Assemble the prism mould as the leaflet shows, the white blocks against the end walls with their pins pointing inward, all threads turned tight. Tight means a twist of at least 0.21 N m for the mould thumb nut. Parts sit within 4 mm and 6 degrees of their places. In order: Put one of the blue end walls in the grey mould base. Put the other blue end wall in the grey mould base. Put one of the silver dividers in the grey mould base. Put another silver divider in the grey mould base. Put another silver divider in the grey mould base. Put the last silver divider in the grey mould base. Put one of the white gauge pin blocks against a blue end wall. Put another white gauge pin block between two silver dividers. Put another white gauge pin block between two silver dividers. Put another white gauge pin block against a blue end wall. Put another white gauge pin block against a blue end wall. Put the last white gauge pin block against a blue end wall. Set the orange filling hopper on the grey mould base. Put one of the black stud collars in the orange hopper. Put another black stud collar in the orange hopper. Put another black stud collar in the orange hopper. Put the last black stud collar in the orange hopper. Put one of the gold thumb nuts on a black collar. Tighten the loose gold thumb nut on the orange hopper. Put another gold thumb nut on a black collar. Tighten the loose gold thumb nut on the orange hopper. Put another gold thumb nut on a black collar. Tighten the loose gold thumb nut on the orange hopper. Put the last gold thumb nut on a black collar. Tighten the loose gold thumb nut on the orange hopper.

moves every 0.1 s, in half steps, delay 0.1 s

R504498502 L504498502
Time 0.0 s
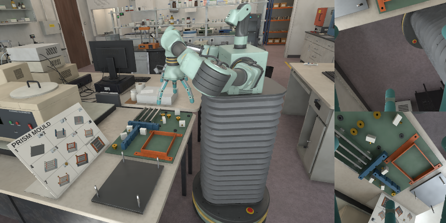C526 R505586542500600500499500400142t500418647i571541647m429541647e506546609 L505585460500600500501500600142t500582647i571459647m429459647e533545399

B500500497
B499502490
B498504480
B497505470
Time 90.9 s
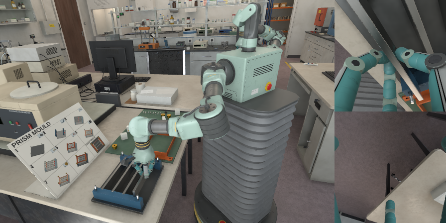C526 R622579597500600500402500521142t500418647i571541647m429541647e683550613 L469653415497600500404497529004t500516646i505496645m495496646e531574385

L503504499
L503516499501500503500
L503526499
L505528498500500504500e499506502
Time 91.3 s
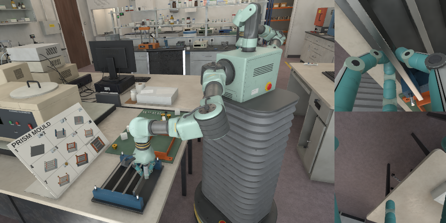C526 R622579597500600500402500521142t500418647i571541647m429541647e683550613 L469655415497600500405497530004t500516646i505496645m495496646e531575386

L504522497e497500501
L503514499e497500501
L503504499e497500501
hold
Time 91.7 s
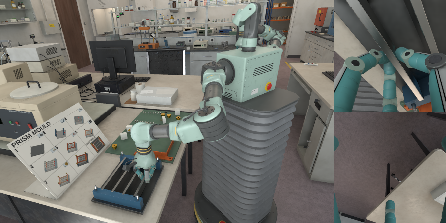C526 R622579597500600500402500521142t500418647i571541647m429541647e683550613 L469660414495600500405496530004t500516646i505496645m495496646e531576386

hold
L503494499
hold
L503498499t500485493i484510489m517510488
Lt500495498i494504497m506504497
Lt500501500i501500500m499500500
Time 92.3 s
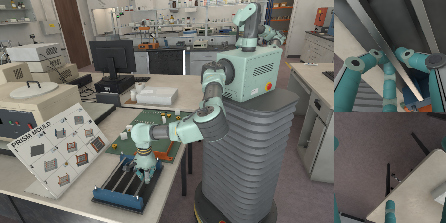C526 R622579597500600500402500521142t500418647i571541647m429541647e683550613 L469661414495600500405495530004t500517646i506496645m495496646e531576386

Lt500502500i502499500m498499500
L503494499t500503499i503498499m497498499
L503478499t500503499i503498499m497498499
L502458505t500507499i510494500m489494500
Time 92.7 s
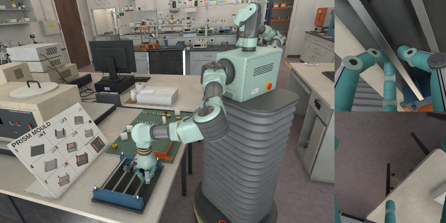C526 R622579597500600500402500521142t500418647i571541647m429541647e683550613 L469660415495600500405495530010t500520647i508495645m492495646e531576386

L505448539500496500500t500505500i510495501
L507450578501492498500t500501500e473488504
L509464617501488498500t500497501e446502513
L511478641501486498500e423518523
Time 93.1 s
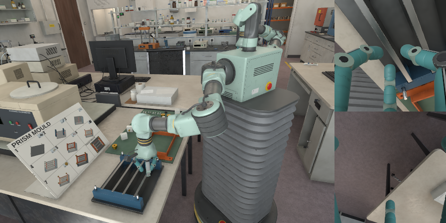C526 R623579597500600500402500521142t500418647i571541647m429541647e683550613 L470652423495600500404496527028t500525646i518490646m483489646e529572386

L512490652501484498500t500498500m499500500e401524535
L513496655501484498500e389532546
L512498652501484498500e377530560
L514498653501484498500e368522574
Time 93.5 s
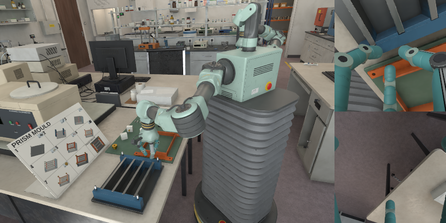C526 R622579597500600500402500521142t500418647i571541647m429541647e683550613 L471651449496600499402496518027t500522646i518489646m482489646e514576391

L514496651501484498500e356496592
L516496652501484498500e346466616
L519496651501484498500e345442641
L523498653501484498500e357444660
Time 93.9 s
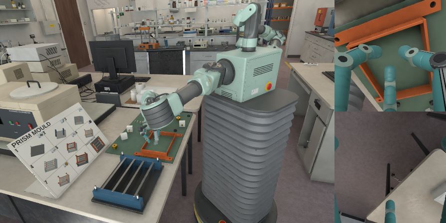C526 R622579597500600500402500521142t500418647i571541647m429541647e683550613 L473651476497600499400497509027t500522646i518489646m481489646e489576406

L527500653502484496500e377460673
L530500652502484496500e401472679
L531498651501484498500e424480679
L532496652503484499500e441486681
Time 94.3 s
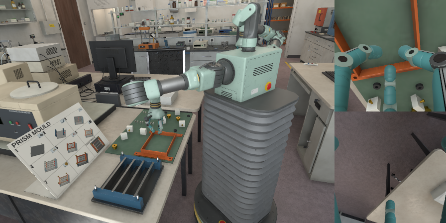C526 R622579597500600500402500521142t500418647i571541647m429541647e683550613 L477651503498600499400498499027t500522646i518489646m481489646e466568435

L533496650501484498500
L534498648501484498500
L532498643501484498500
L532500635503486499500
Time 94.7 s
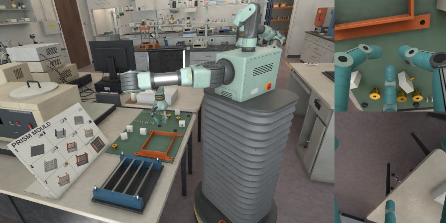C526 R622579597500600500402500521142t500418647i571541647m429541647e684550613 L483651530499600499401499490027t500522646i518489646m481489646e457566467

L528500620503488499500
L525502605503490499500
L518502579503492499500
L513504554501494498500
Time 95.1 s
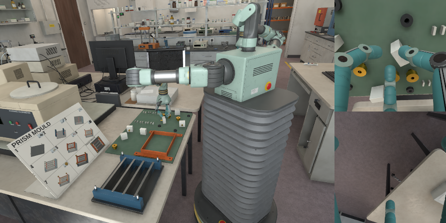C526 R623579597500600500402500521142t500418647i571541647m429541647e684550613 L487652551500600499402500482027t500522646i518489646m481489646e458568490

L506504528
hold
L500498500502500501500
hold
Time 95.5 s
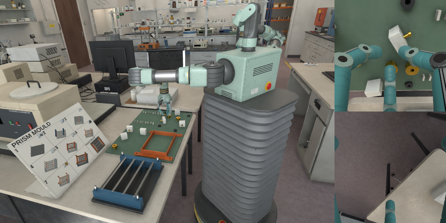C526 R623579597500600500402500521142t500418647i571541647m429541647e684550613 L488653556501600499402500480027t500522646i518489646m481489646e460570497

hold
Lt500508500i496502501m504503501
hold
Lt500508500i496502501
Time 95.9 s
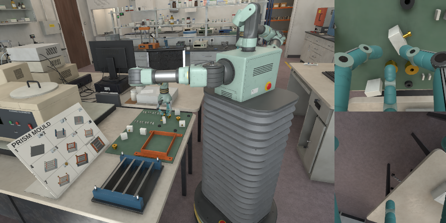C526 R623579597500600500402500521142t500418647i571541647m429541647e684550613 L488652556500600500402500480028t500526646i517490647m483490647e460569497

Lt500508500i496503500m504502500
Li496503500m505502500
Li495503500m505503500
Li495503499m505503499
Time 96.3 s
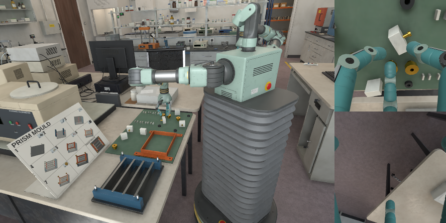C526 R623579597500600500402500521142t500418647i571541647m429541647e684550613 L488652556500600500402500480026t500535646i513493647m488493647e460569497

hold
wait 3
L502500496
L500500496
hold
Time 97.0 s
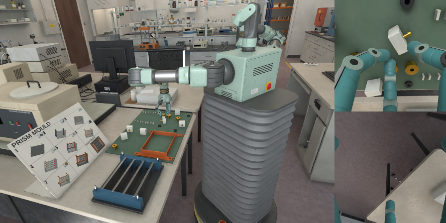C526 R623579597500600500402500521142t500418647i571541647m429541647e684550613 L488652556500600500402500480021t500535646i508495646m491495647e460570497

hold
hold
L501512498
L502528496
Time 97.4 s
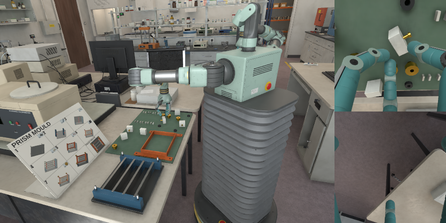C526 R623579597500600500402500521142t500418647i571541647m429541647e684550613 L488653556500600500402500480020t500535646i508495646m491495647e460570496

L502536496e503516511
L502534496
L501520498
hold
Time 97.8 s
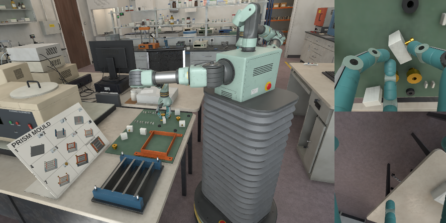C526 R623579597500600500402500521142t500418647i571541647m429541647e684550613 L488659556500600500402500481020t500535646i508495646m491495647e460572497

hold
hold
Lt500496500i497502500m503502500
Lt500495500i496502500m504502500
Li496502500m504502500
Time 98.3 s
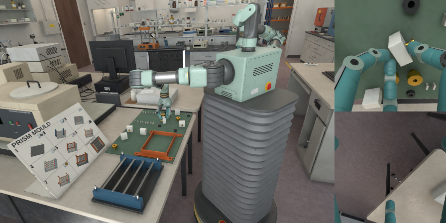C526 R623579597500600500402500521142t500418647i571541647m429541647e684550613 L488659556500600500402500480018t500534646i508496647m492496647e460573498

Lt500495500i496502500m504502500
Lt500499500i498501499m502501499
Lt500494498i491505494m509505494
Lt500489496i484509489m516509489
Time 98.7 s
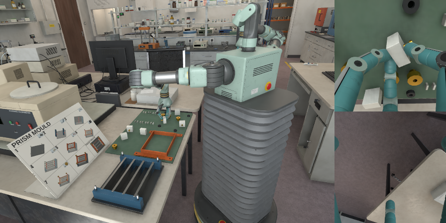C526 R623579597500600500402500521142t500418647i571541647m429541647e684550613 L488659556500600500402500480014t500531647i507497648m493497648e460573498

Lt500485494i480511485m520511485
L499496497
L499488497t500485495i480510486
L498478495
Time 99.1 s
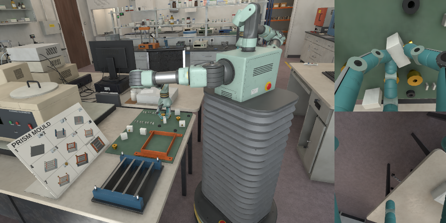C526 R623579597500600500402500521142t500418647i571541647m429541647e684550613 L488659556500600500402500480011t500529646i505498646m495498646e460573497

L496464478500494500500
L488458453497488501500
L477458418497478501500
L466466386498470499500
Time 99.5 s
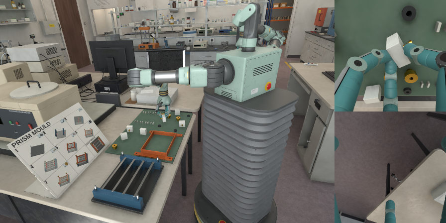C526 R623579598500600500402500521142t500418647i571541647m429541647e684550613 L487654551500600499403500476011t500529646i505498646m495498646e459570494

L461474365498464499500
L460482356496462498500
L460486356496462498500
L460488356496462498500
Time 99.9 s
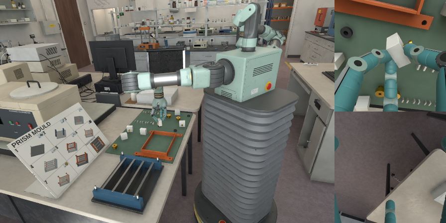C526 R623579597500600500402500521142t500418647i571541647m429541647e684550613 L480650528501600498410500456011t500529646i505498646m495498646e457568470

L459488357496462498500
L460488358496462498500
L460490358496462498500
L460490358496462498500
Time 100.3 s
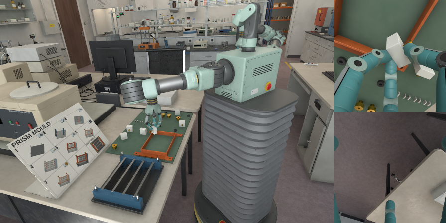C526 R622579597500600500402500521142t500418647i571541647m429541647e684550613 L473648503503600497423500437011t500529646i505498646m495498646e463568441

L460490356496462498500
L460490356496462498500e590510382
L459490357496462498500e591508392
L459490360496462498500e590510407
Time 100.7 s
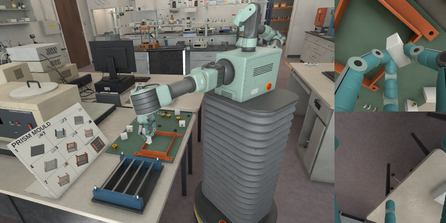C526 R622579597500600500402500521142t500418647i571541647m429541647e684550613 L466647478505600496440500420011t500529646i505498646m495498646e478569417

L462490364496462498500
L464490369498464499500
L466494382498468499500
L471496395498472499500
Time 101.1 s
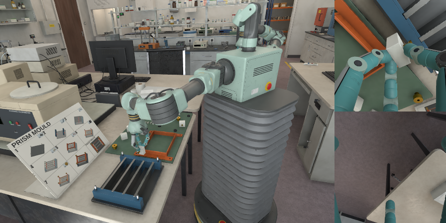C526 R622579597500600500402500521142t500418647i571541647m429541647e684550613 L459646454508600497459500409011t500529646i505498646m495498646e493570402

L479500422498480499500
L485502445498486499500
L492502471
hold
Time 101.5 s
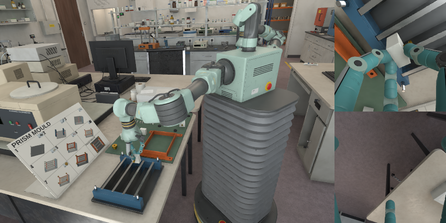C526 R622579597500600500402500521142t500418647i571541647m429541647e683550613 L455646441509600497470500404011t500529646i505498646m495498646e500569397

hold
L503496499
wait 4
L504496502
hold
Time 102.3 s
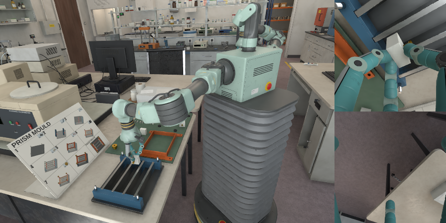C526 R622579597500600500402500521142t500418647i571541647m429541647e683550613 L455646440509600497471500404011t500529646i505498646m495498646e501569397

hold
hold
L500506500
L500512500497500501500e493510505
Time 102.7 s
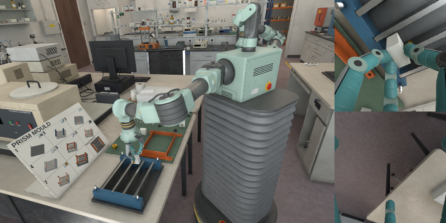C526 R622579597500600500402500521142t500418647i571541647m429541647e683550613 L455646440509600497471500404011t500529646i505498646m495498646e501569397

L497514501
L497510501
L500510500501500503500
L503510499503500508500
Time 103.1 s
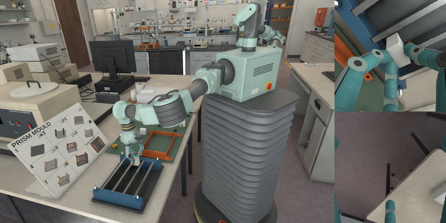C526 R622579597500600500402500521142t500418647i571541647m429541647e683550613 L454649440509600496471498404011t500529646i505498646m495498646e500570398

L508520497504500513500
L511528497505500516500
L509536496
L505538498
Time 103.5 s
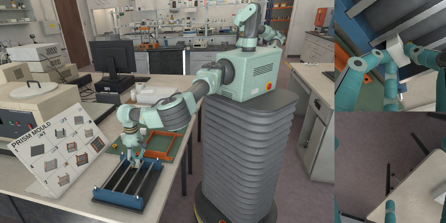C526 R622579597500600500402500521142t500418647i571541647m429541647e683550613 L455653440502600498471499404011t500529646i505498646m495498646e503572396

L503530499
L502520501
hold
hold
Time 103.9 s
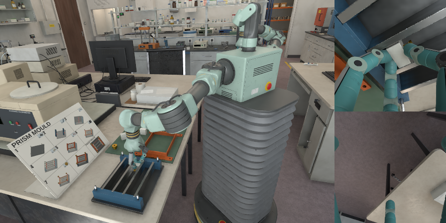C526 R622579597500600500402500521142t500418647i571541647m429541647e684550613 L455659440500600499471499404011t500529646i505498646m495498646e503575396

hold
Lt500506500i503497500m497497500
Lt500509500
Lt500509500
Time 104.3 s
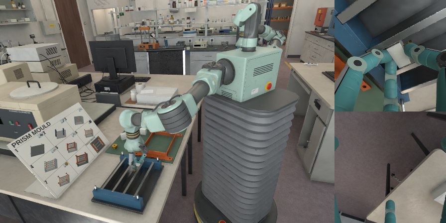C526 R622579597500600500402500521142t500418647i571541647m429541647e683550613 L455659440500600499471499404014t500531646i506497646m494497646e503575396

Li502498501m498498501
Lt500499500i502498501m497497502
Lt500496500i504497502m495496503
Li505496503m494495504
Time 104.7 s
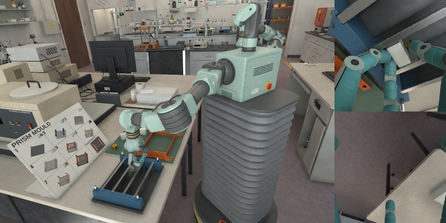C526 R622579597500600500402500521142t500418647i571541647m429541647e683550613 L455658440500600499471499404019t500537646i507496646m493496646e503575396

L503500499t500497500i507495503m492495504
Li508495504m491495504
Li510496504m492496503
Lm492497502
Li511498504m492498502
Li511499503m492499501
L503502499i511500503m492499502
Li511500503m491499503
Lm491500503
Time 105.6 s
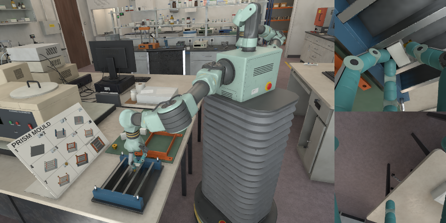C526 R622579597500600500402500521142t500418647i571541647m429541647e683550613 L455658440500600499471499404018t500533646i508496646m492496645e503575396

Lm492500503
L502498496513498497500i511498504m493500503e517518493
L500492491533498492500m494500503
L499486488552498486500i510496504m495500503
L498482486563498483500i507496502m496499502
L501482494557500485500i503496501m499498501
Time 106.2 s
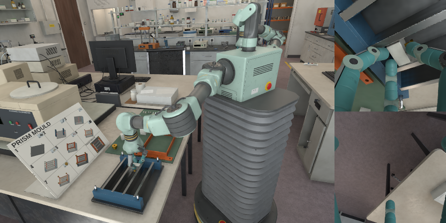C526 R622579597500600500402500521142t500418647i571541647m429541647e684550613 L455657440504599514472514405022t500533646i512495648m489496647e508578394

L503486508543500491500i498498499m503498499
L506490519525500495500t500501500i494501498m503499499
L509496522i494503498m503500499
L508498520m502501499
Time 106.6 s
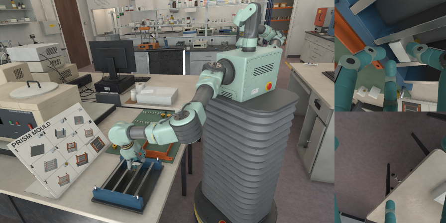C526 R622579597500600500402500521142t500418647i571541647m429541647e684550613 L456655441511591541475542413024t500533646i512492648m490494647e512583393

L507500517
L504500506
L500498491t500499501e499508502
L498496486t500498500e503502499
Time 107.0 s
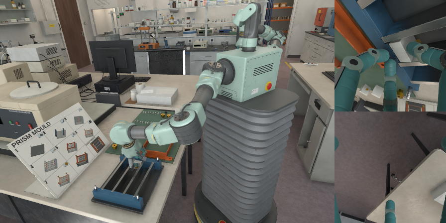C526 R622579597500600500402500521142t500418647i571541647m429541647e683550613 L457655444512590542475544414020t500534646i509495647m491495647e512584393

L498494486t500500501e500502500
L501496494t500502500
hold
hold
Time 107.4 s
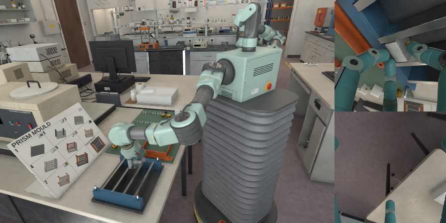C526 R622579597500600500402500521142t500418647i571541647m429541647e683550613 L456655442512590542475544414020t500534647i508495647m491495647e512584393

hold
L501474503
L498454513
L487446552493496501500
L475458597487494503500e442486526
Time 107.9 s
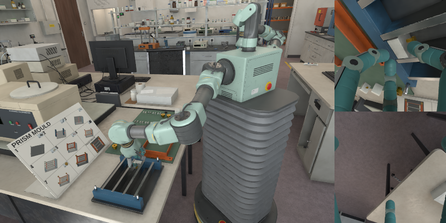C526 R622579597500600500402500521142t500418647i571541647m429541647e683550613 L456652443512590542475544414021t500535647i508495647m491495647e512582392

L465474635482490504500e410494548
L460488653479490505500e392496566
L460498657479488505500e378484584
L460502657479488505500e371472602
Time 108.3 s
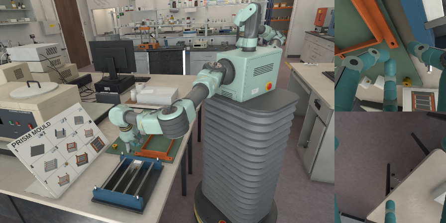C526 R622579597500600500402500521142t500418647i571541647m429541647e683550613 L450647463508594534479535409021t500535647i508495647m491495647e499580399

L459504654479488505500e367448623
L459502654478488504500e366432647
L461504655478488504500e378428667
Re500500500 L463508656479488502500e398444681
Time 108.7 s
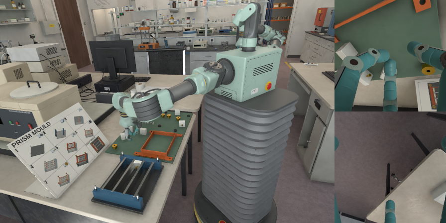C526 R622579597500600500402500521142t500418647i571541647m429541647e684550613 L442648490504598521484522404021t500535647i508495647m491495647e476573420

L463508652480488503500e419458688
L464508645481488502500e438478686
L466508631483490503500e461486673
L473508614486492502500
